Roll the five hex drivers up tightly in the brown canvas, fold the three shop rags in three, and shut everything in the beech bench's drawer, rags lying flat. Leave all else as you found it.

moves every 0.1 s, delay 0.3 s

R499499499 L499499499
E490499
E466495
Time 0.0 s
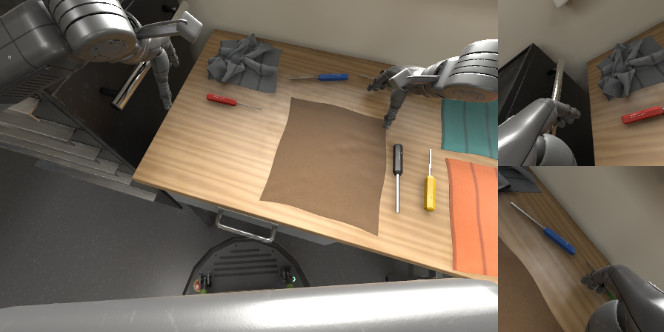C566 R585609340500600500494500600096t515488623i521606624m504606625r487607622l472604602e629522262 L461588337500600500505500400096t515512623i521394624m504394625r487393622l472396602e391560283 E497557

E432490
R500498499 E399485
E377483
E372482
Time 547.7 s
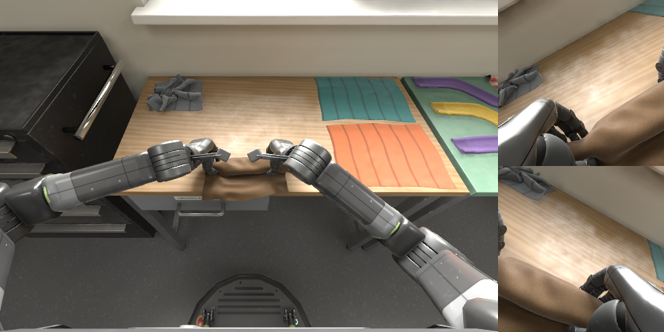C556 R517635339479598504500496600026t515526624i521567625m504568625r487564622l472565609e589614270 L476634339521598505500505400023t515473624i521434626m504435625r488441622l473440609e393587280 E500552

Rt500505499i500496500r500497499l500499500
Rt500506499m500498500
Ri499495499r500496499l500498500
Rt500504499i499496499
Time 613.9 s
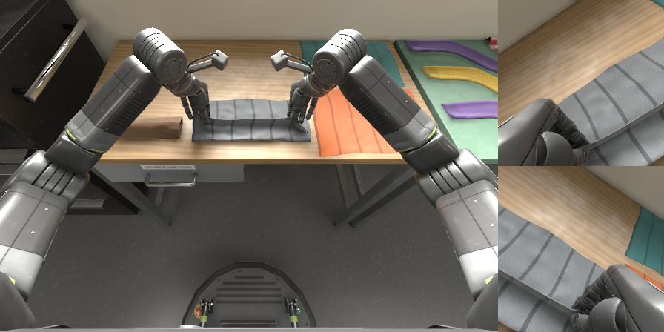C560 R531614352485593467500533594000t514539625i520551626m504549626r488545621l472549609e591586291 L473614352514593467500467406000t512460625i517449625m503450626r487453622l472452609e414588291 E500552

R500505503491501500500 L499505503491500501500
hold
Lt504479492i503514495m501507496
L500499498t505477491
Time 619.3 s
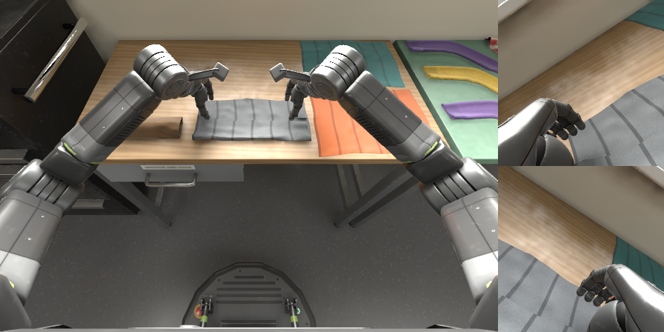C560 R531611359486599502500498600064t515508624i521587625m504586625r487587622l472589609e596590286 L473611360514599503500503400063t515492624i521414625m504414625r487414622l472412609e408591286 E500552

R500500482498500500500 L501500482498500499500
R499500483498500500500e506499496 L501500482498500500500
R499500483498500500500 L500500482498500500500
R500500483498500500500 L500500482498500500500
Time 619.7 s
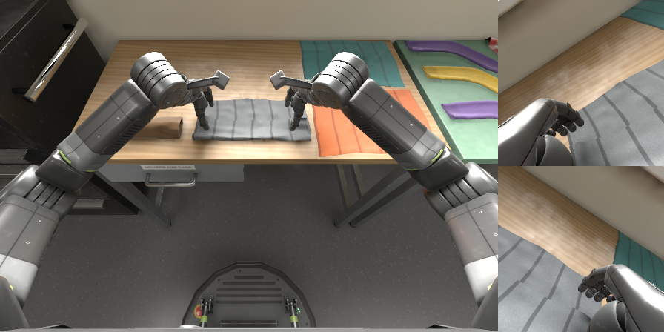C560 R531612352486599500500500600070t515505624i521589625m504589625r487590622l472591609e598591284 L473612352514599500500500400069t515495624i521411625m504411625r487410622l473409608e407593283 E500552

R499500482498500500500 L501500483498500500500
R499500483498500500500 L501500484498500500500e496499497
R500501486498500500500 L501502486
R500503489 L501503489499500500500
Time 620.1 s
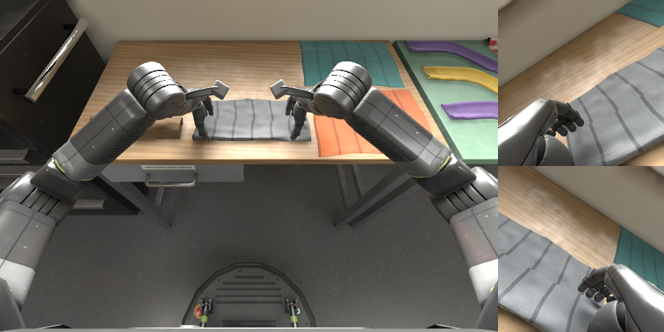C560 R530612346486599498501502600070t515505624i521589625m504589625r487590622l472591609e600591282 L474612346514599498500498400069t515495624i521411625m504411625r487410622l473409608e405594282 E500552

R500506493 L500506492
R500507496 L500507496
R500507497 L500507497
R500506498 L500506498
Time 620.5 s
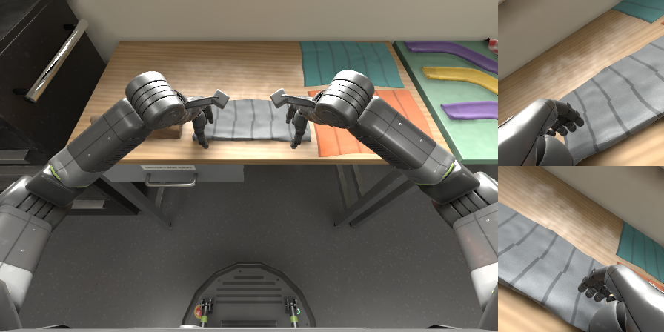C560 R530614340486599495501505600070t515505624i521589625m504589625r487590622l472591609e602592280 L474614340514599496500496400069t515495624i521411625m504411625r487410622l473409608e403595280 E500552

R500504498 L500504498
R500502499 L500502499
hold
R500500499
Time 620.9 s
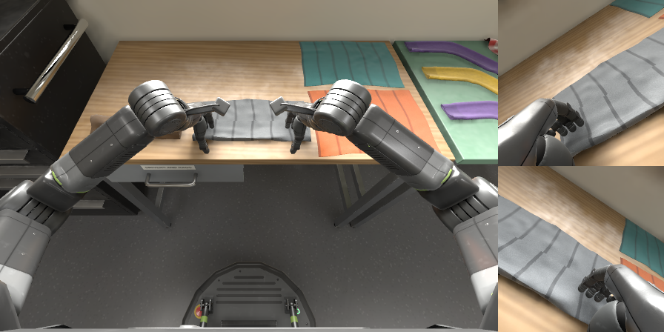C560 R530617339486599495501505600070t515505624i521589625m504589625r487590622l472591609e602593279 L474617339514599496500495400069t515495624i521411625m504411625r487410622l473409608e403596278 E500552

L500499499
hold
hold
R500499498 L500499498
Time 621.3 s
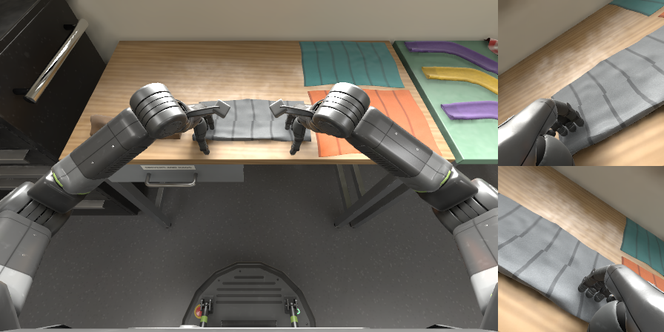C560 R530618339486599495501505600070t515505624i521589625m504589625r487590622l472591609e602594278 L474618339514599496500496400069t515495624i521411625m504411625r487410622l473409608e403596278 E500552

R500500496 L500500496
R500501492 L500501492
R500501487500499500500 L500501487
R500502482 L499501482500501500500
R500502480502500500500 L499502480502501500500
R500503479505500500500 L499503480505500500500
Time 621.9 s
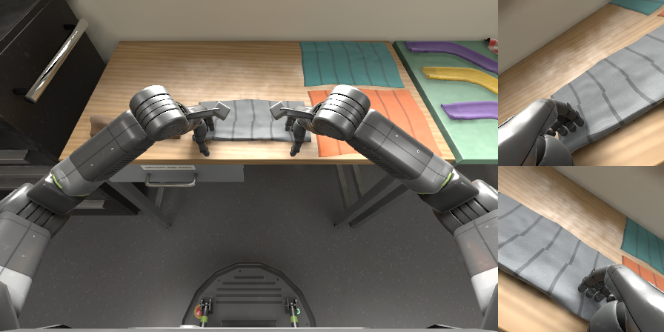C560 R530618337486599495500505600070t515505624i521589625m504590625r487590622l472591609e603594277 L474618337514599496500496400069t515495624i521411625m504410625r487410622l473409608e402597277 E500552

R500504480508500500500 L500503481508500500500
R501504482510500500500 L500504482510500500500
R500505483511500500500m500498501 L500504483511500500500
R500505484512500500500 L500505484512500500500m500502500
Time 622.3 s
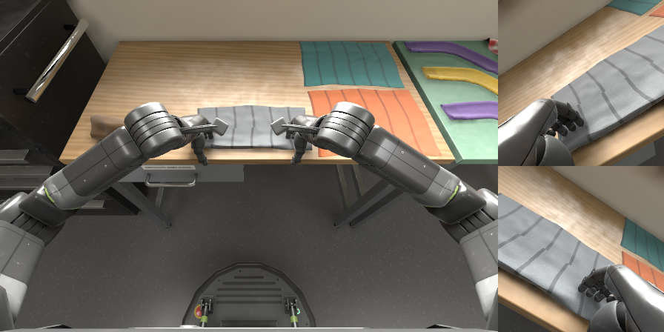C560 R530619329486599501500499600071t515505624i521589625m504591625r487590622l472591609e606597272 L474619329514599501500501400070t515495624i521411625m504410625r487410622l473409608e399599271 E500552

R500505483512500500500m500497500 L500505484512500500500
R500506484512500500500m500497500 L500505485512500500500
R500505487510500500500m500497500 L500504487510500500500
R500504490508500500500 L500504489508500500500
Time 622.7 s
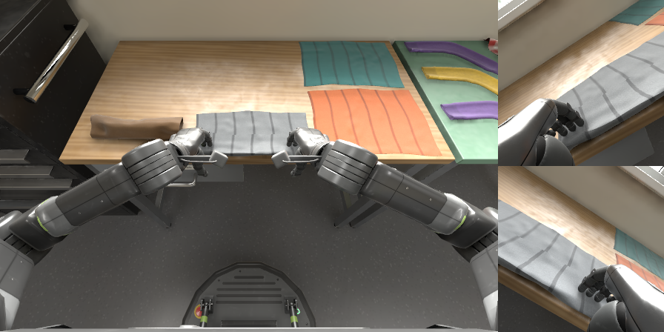C560 R530620324486598516500484599071t515505624i521589625m504591626r487590622l472591609e609599266 L474620324514598516500516401070t515495624i521411625m504410625r487410622l473409608e396601265 E500552

R500504493506500500500 L500503493506500500500
R500503495503500500500 L500503496504500500500
R499502498501500500500
hold
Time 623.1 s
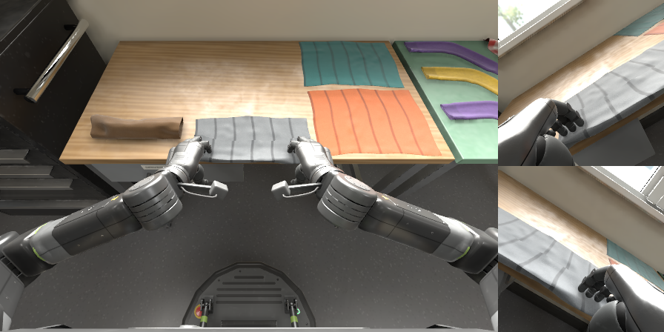C560 R530622319486594532500468595070t515505624i521589625m504589625r487590622l472591609e612602257 L474622319514594532500532405069t515495624i521411625m504410625r487410622l473409608e393604256 E500552

R500501500m499497500
Rm500497500 Lm501503501
R500501500501500500500t500501500i500498500m500499500r500497500l500498501 L500501500501500500500t500497500i500503500m500505500r500503500l500503501
R500503500504500500500t501506501i500496501m500498500r500493500l500494501 L500502501504500500500t500493500i500504500m500502500r500506500l500506501
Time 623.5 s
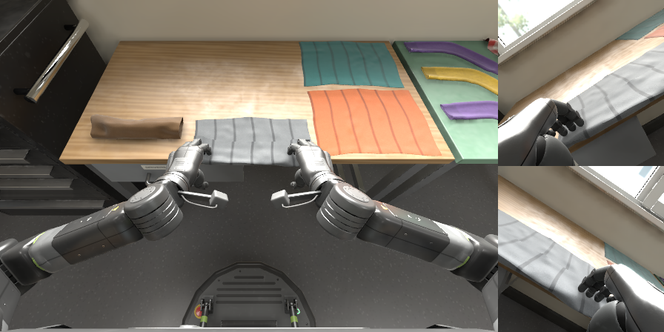C560 R530622319486593534500465594070t515505624i521589625m504590625r487590622l472591609e612603256 L474623319514593534500535406070t515495624i521411625m504410625r487410622l473409608e393605255 E500552

R500503501508500500500t500502500i500497500m500499500r500500499l501497501 L500503501507500500500t500497501i500502501r500501500l500504501
R500503501509500500500t500501500r500497500l500498500 L500503501509500500500t500498500i500502500r500503500l500502500
R500503502510500500500t500506500i500496500m500498500r500496500l500498499 L500503501510500500500t500493500i500505500m500503500r500506500l500503500
R500503502510500500500t500503500i500497500m500496500r500496500l500498499 L500502502510500500500t500498500i500503500m500504500r500503500l500501500
R500502502510500500500t500504500i500496500m500495500r500497500l500498500 L500502502510500500500t500498500i500503500m500505500r500503500l500502500
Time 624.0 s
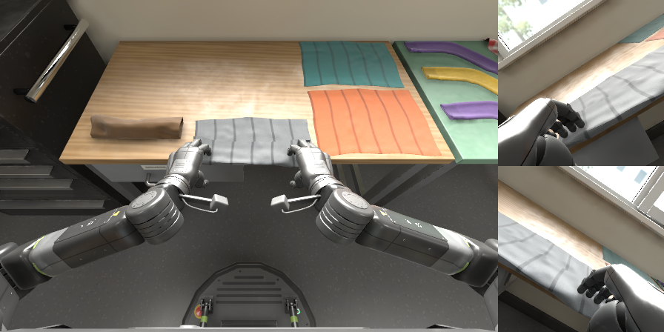C560 R530623319486590542500458591065t515508625i521586625m504589625r487587622l472587610e612604253 L474623319514590541500542409063t515491624i521414626m504411625r487413622l473414610e392606252 E500552

R500502502510500500500m500495500l500499500 L500502502510500500500m500505500r500502500
R500502502510500500500t500503500i500497500m500495500r500497500l500497500 L500501502510500500500t500497500i500503500m500505500r500504500l500503500
R500502502510500500500m500495500e501502494 L500501502510500499500t500499500i500501500m499500500r500504500l500503499
R500502502510500501500t500504500i500496500m500495500r500496500l500497500 L500501502510500499500t500494500i500504500m500501500r500505500l500504499e499502494
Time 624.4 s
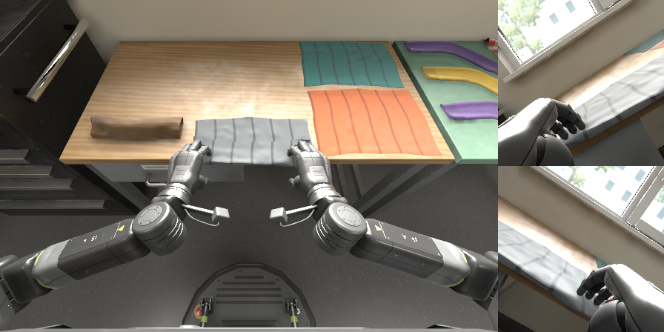C560 R530624320486584553500447585058t515511625i521582625m504586625r487583622l472584609e612605249 L474624320514584553500553415056t515488624i521418625m504415625r487417622l473416610e392607248 E500552

R500501502510500501500t500501500i500499500m500499500r500495500l500496500 L500502502509500500500t500497500i500503500m500504500r500502500l500501500
R500501501509500500500t500507499i500496500m500498500r500495500l500495500 L500501502509500500500t500497500m500502500r500503500l500503500
R500501501509500500500t500503500m500496500r500498500l500498500 L500501502510500500500t500501500r500501500l500502500
R500501502510500500500t500504500i500496500m500495500r500497500l500498500 L500501502510500500500t500497500i500504500m500505500r500503500l500503500
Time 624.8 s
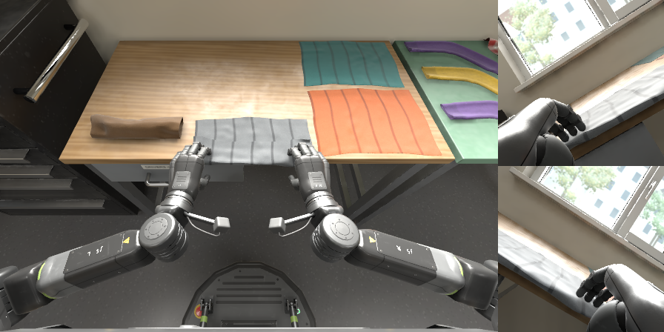C560 R530624322486574566500433575049t515515625i521578625m504580625r487579622l472580609e612607245 L474624321514574566500566425048t515484624i521422625m504419625r487422622l473421609e392608244 E500552

R500501502510500500500i500497500m500495500 L500501502510500500500m500505500
R499501502510500500500t500505500i500497500m500499500r500495500l500496500 L500501502510500500500t500496500i500505500m500505500r500504500l500503500
R500501502510500500500t499500500i500499500m500499500r500498500l500499500 L501501502510500500500t500499500i500501500m500501500r500504500l500504500
R500501502510500500500t500501500i500499500m500498500r500496500l500496500 L500501502510500500500t500493499i500503500m500502500r500505500l500505500
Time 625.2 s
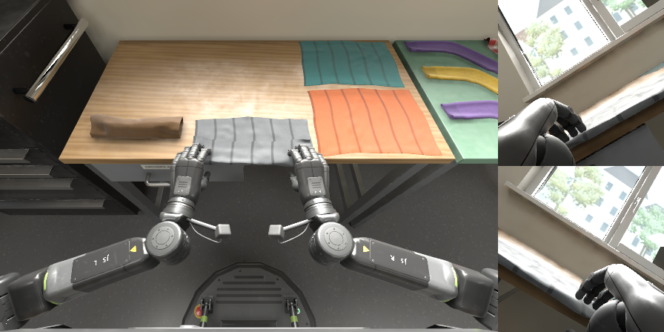C560 R530625323486564576500424564041t515520624i521574625m504576625r487575622l472576609e611608243 L474624323514564576500576435042t515482624i521425625m504424625r487425622l473423609e393610241 E500552

R500500502510500500500t500506499i500497500m500497500r500496500l500496500 L500501502510500500500t500497500i500503500m500504500r500502500l500502500
R500499502508500500500t500501500i500499500m500499500r500498500l500499500 L500500501508500500500t500496500i500505500m500505500r500503500l500503500
R500498501504500500500t500504500i500496500m500495500r500498500l500498500 L500498501t500497500m500505500
R500497500t500503500i500496500m500495500r500496500l500496500 L500496500501500499500t500496500i500505500m500505500r500505500l500504500
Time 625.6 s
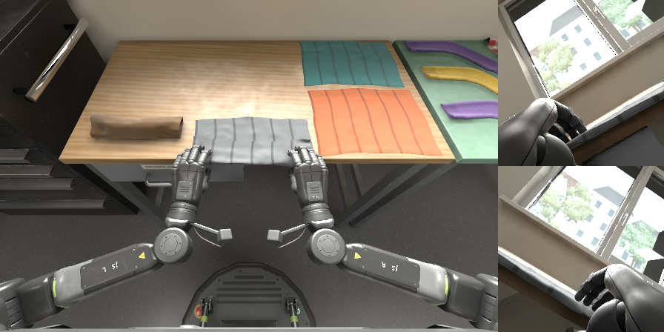C560 R530625323486554583500416554037t515521624i521572625m504574625r488571622l472574609e610609241 L474624324514554583500584446036t515478624i521428625m504426625r487429622l472428609e394611240 E500552

R500496499t500504500i500496500m500495500 L500496499t500496500m500504500
R500497499t500504500i500496500m500495500r500495500l500495500 L499497498m500501500r500506500l500505500
R500497498t500503500i500496500m500495500 L500497499t500501500i500501500m500501500r500501500l500501500
R500497498t500504500i500495500m500495500r500495500l501495500 L500497499t500496500i500505500m500505500r500504500l500505500
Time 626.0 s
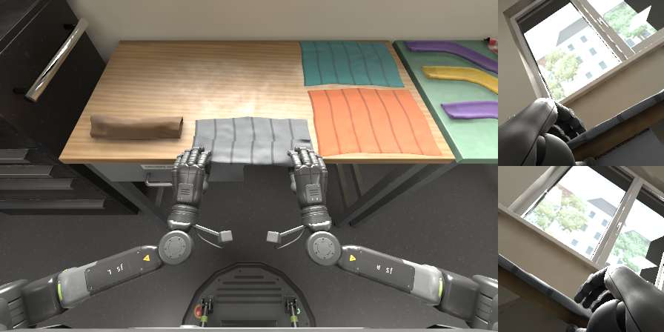C560 R530624324486547587500412548027t515527624i521568625m504568625r487566622l472569609e610610241 L474623324515547587500588452023t515473624i521435625m504434625r487434622l472432609e395611239 E500552

R500497499i500495500m500495500 L500496499
R500497499t500504500i500495500m500495500r500495500l500495500 L500497499i500505500m500505500r500505500l500505500
R500497499t500504500i500495500m500496500 L500497499t499496500i500504500m500505500l500503500
R500497499t500504500i500495500m500494500r500494500l500495500 L500497499t499496500i500505500m500505500r500506500l500505500e498497503
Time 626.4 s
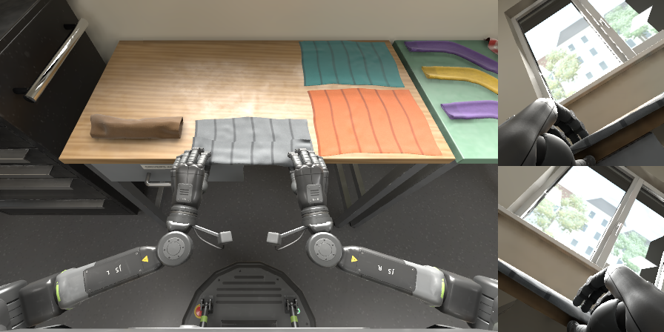C560 R530623323486547587500412548017t515531624i521562625m504562626r487561622l472563609e610610241 L474622323515547587500588452017t515470624i521438626m504437625r487438622l472436609e394611239 E500552

R500497499t500504500i500495500m500494500r500494500l500495500 L500497499t500496500i500506500m500505500r500506500l500505500
R500497499t500504500i500495500m500494499r500494499l500495500 L500497499t500496500i500506500m500505500r500506500l500505500
Rt499504500i500495500m500494499r500494499l500495500 Lt500496500i500506499m500505500r500506500l501505500
Rt499504500i500494499m500494499r500494500l500495500 Lt500495500i500507498m500506500r500506500l501506500
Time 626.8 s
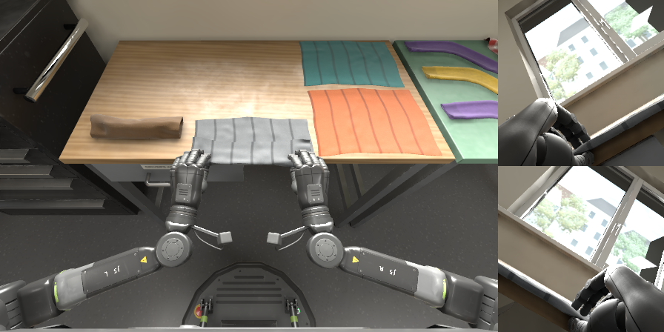C560 R530621323486547587500412548006t515536624i521556626m504556626r487555622l472558609e610610241 L474621323515547587500588452006t515465624i521444626m504444625r487444622l472442609e394611240 E500552

Rt500506500i500493499m500494500r500496500l501495500 Lt500494500m500506500
Rt500507499 Lt500493499i500503499l500503500
Rt501511497i499493498m500495498 Lt501489497i499507498m501505498
Rt502520493i498489496m501492496 Lt502481493i498512496m501507496
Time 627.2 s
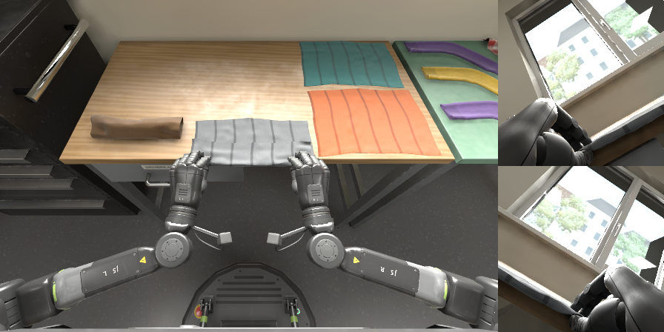C560 R530621323486547587500412548000t515537625i521552626m504551626r487549623l472551609e610610241 L474621323515547587500588452000t515463625i522448626m504449627r487450623l472449609e394611240 E500552

Rt502528489i498485494m501490495 Lt503474489i498516494m501509495
hold
hold
Ri494488495
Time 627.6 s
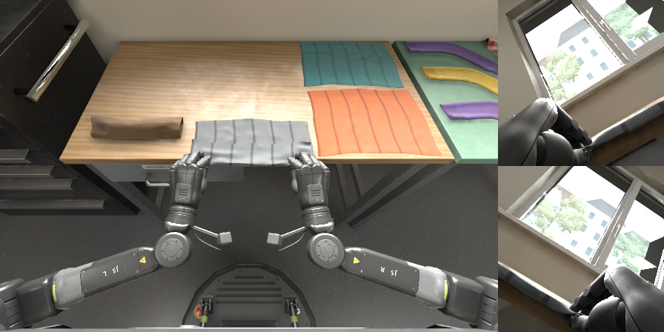C560 R530621323486547587500412548000t515538626i521551626m503551627r487548622l473549609e610610241 L474620323515547587500588453000t515461625i521448626m504449627r487451623l472451609e394611240 E500552

Lm501510495
R501499503496500500500e502497505 L499499502495500501500
R502494505490501500500 L499494504489500501500
R502490507485501500500i496487494 L499490507486500500500
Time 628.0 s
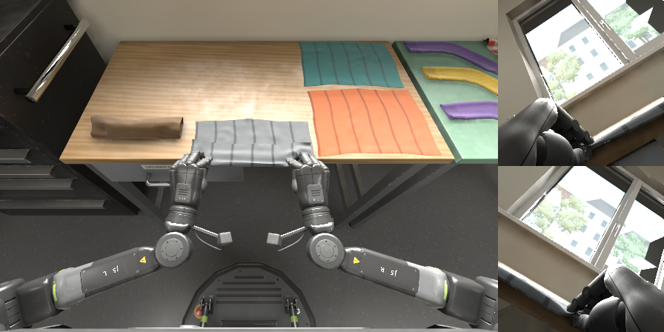C560 R530620322486547587500412547000t514539625i524549625m502551627r487548622l473549609e610610241 L474620323515547587500588453000t514460625i525450626m504449627r487452623l472451609e394611240 E500552

R501487508484500500500 L499487508485500500500
R501486509484500500500 L499486509484499500500t503478491i495512495m500509495
R502486510485500500500 L499486510484499500500t503477490i495513494
R501486511484500500500 L499486511484500500500t503476490
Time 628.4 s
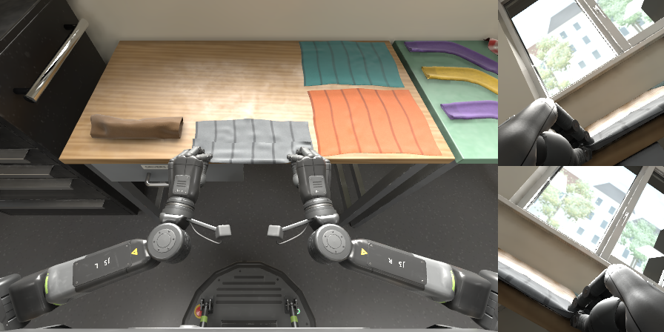C560 R530618324486562577500422563000t514540625i525549625m502551627r487547622l473549609e612608244 L474617324515562577500578438000t515460625i525450626m505449627r487453622l472451609e393609243 E500552

R501487512484500499500e500489527 L499487512484500500500
R501487513484500499500e499488530 L499488513484500500500i496515494m500510495
R502488514484500499500 L499488514484500500500
R502490515484500500500 L499490515484500500500e504487531
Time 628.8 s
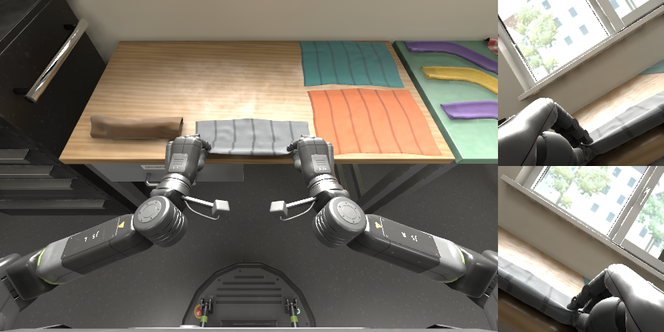C560 R530613328486578561500438579000t515541625i526549625m503550627r487547622l473549609e611605253 L474613328514578561501562421000t514459624i524449626m505449627r487453622l472451609e394607252 E500552

R502491517485500500500 L498491516484500501500
R502492517485500499500 L498492517485500501500
R502494517484500499500 L498493517485500500500
R502495518484500499500 L498495518484499500500
